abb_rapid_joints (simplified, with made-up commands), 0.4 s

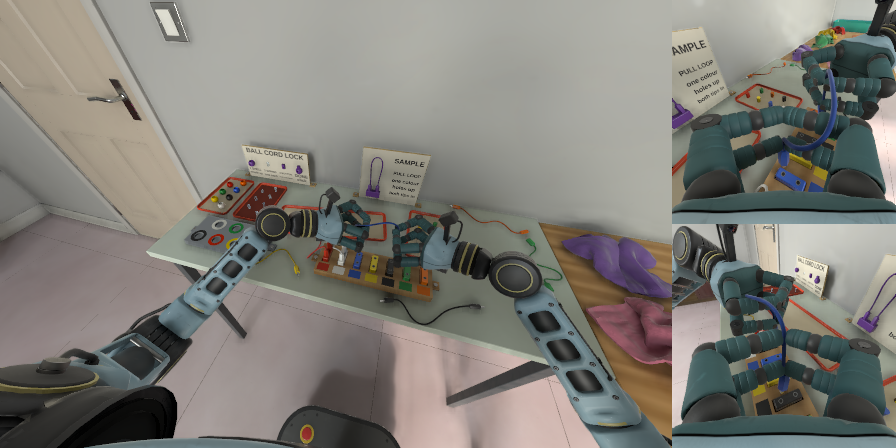R joints 16 36 -24 120 79 -46 57, 482 -27 143, 41 88 -24, 91 -42 0, 0, tips 19 -7 109, 19 8 109, -19 7 109, -19 -6 109. L joints 19 29 -22 115 77 -51 54, 505 21 140, 41 -88 -25, -91 -42 0, 0, tips 19 4 107, 19 -5 108, -19 -7 110, -19 7 110. Torso joints 590. Base. Camera 130 18 513, 69 16 -71, 22 -97 0
T_ROB_R: MoveAbsJ [16.5,36.0,-24.0,120.4,79.4,-45.7,57.0], v10, fine, tool0;
T_ROB_R: g_MoveTo 0.0;
T_ROB_R: Set_thumb [18.6,-7.1,109.4];
T_ROB_R: Set_index [18.6,8.2,109.4];
T_ROB_R: Set_middle [-18.6,6.8,108.8];
T_ROB_R: Set_ring [-18.6,-5.9,108.8];
T_ROB_L: MoveAbsJ [18.6,29.1,-22.4,115.0,77.1,-50.7,54.5], v10, fine, tool0;
T_ROB_L: g_MoveTo 0.0;
T_ROB_L: Set_thumb [18.6,3.8,107.0];
T_ROB_L: Set_index [18.6,-5.5,107.6];
T_ROB_L: Set_middle [-18.6,-7.4,109.7];
T_ROB_L: Set_ring [-18.6,7.4,109.7];
Set_torso [589.6];
Set_base [0.0,0.0,0.0];

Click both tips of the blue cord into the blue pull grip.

T_ROB_R: MoveAbsJ [13.2,35.3,-24.8,117.7,81.1,-43.4,50.7], v80, fine, tool0;
T_ROB_R: Set_thumb [18.6,6.6,97.5];
T_ROB_R: Set_index [18.6,-11.8,90.4];
T_ROB_R: Set_middle [-18.6,-11.2,90.8];
T_ROB_R: Set_ring [-18.6,12.0,90.9];
T_ROB_L: MoveAbsJ [14.6,28.2,-23.4,111.2,79.2,-47.5,46.4], v100, fine, tool0;
T_ROB_L: Set_thumb [18.6,-7.4,97.8];
T_ROB_L: Set_index [18.6,11.8,91.2];
T_ROB_L: Set_middle [-18.6,12.7,89.3];
T_ROB_L: Set_ring [-18.6,-12.6,89.4];
